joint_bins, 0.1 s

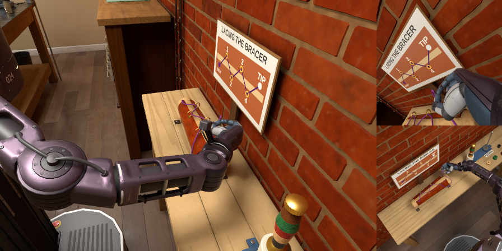R joints 55 46 -63 56 159 -45 -12, 621 -188 196, 0 99 -17, 100 0 -5, 0, tips 14 31 90, 16 42 92, 6 38 52, -8 36 47, -18 35 42. Torso joints 752. Base. Camera 399 -661 568, 22 77 -60, 96 -27 1

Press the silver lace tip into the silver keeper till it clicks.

123 119 138 115 126 119 124 0 128 128 128 128 130 130 128 128 128 128 128 128 128 128 128 129 128 128 128
